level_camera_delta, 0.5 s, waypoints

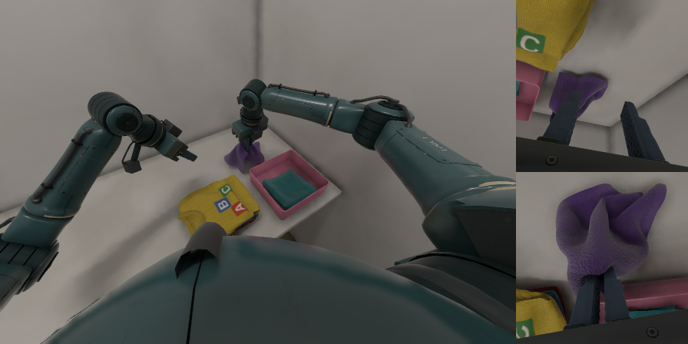R -36 420 482, -12 98 18, 78 -1 62, 7. L -212 352 371, 20 87 45, -77 -14 62, 45. Base. Head -14 50. Camera 1334, 0 77 64, 100 0 0

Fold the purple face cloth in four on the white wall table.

R495465508500508503497 L509496497516495491500
